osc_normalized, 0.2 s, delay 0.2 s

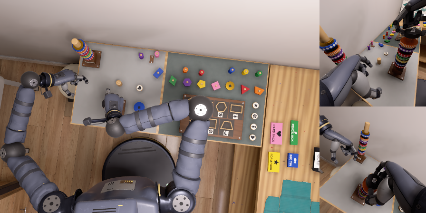R 448 41 241, 0 28 -96, 99 -12 -4, 26, tips 16 19 107, 17 75 107, 6 45 62, -10 43 56, -22 42 51. L 542 176 169, -39 -29 -87, -60 80 0, 46, tips 15 -5 122, 15 -89 123, 7 -43 74, -10 -40 66, -21 -39 60. Base. Camera 333 -174 1458, 7 -1 -100, -9 -100 0

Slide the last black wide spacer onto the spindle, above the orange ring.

[0.002, -0.001, -0.012, 0.000, 0.000, 0.000, 0.77, 0.000, 0.000, 0.000, 0.000, 0.000, 0.000, 0.000, 0.000, 0.000, 0.000, 0.000, 0.000, 0.000, 0.000, 0.000, 0.000, 0.000, 0.000, 0.000, 0.000, 0.000, 0.04, 0.000, 0.000, 0.000, 0.000, 0.000, 0.000, 0.000, 0.000, 0.000, 0.000, 0.000, 0.000, 0.000, 0.000, 0.000, 0.000, 0.000, 0.000]
